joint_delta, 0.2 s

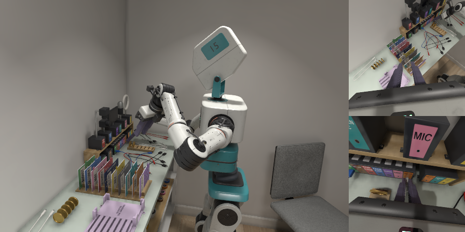R joints 35 29 -3 60 34 -55 -12, 688 -459 33, 67 -1 -74, -2 -100 0, 10. L joints 97 72 -59 130 101 -85 27, 407 213 370, 47 -33 -82, -57 -82 0, 30. Torso joints 394. Base. Camera 128 1218 767, 12 -95 -29, -99 -14 5

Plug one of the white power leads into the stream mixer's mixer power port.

R518492500471506530484490 L499497498497498500499500 B500500500
